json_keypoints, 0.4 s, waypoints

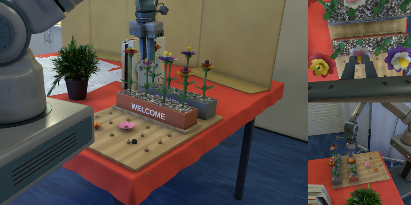R 605 -49 222, 11 -3 -99, -26 -96 0, 20. Base. Camera -351 -485 442, 86 37 -34, 40 -91 4
{"arm": {"points": [592.8, -45.4, 341.2, 610.6, -29.7, 222.0, 600.2, -67.8, 221.9]}, "base": [0.0, 0.0, 0.000]}

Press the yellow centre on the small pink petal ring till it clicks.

{"arm": {"points": [607.5, -49.3, 352.1, 612.9, -29.9, 232.2, 602.5, -68.0, 232.1]}, "base": [0.1, 0.0, -0.001]}
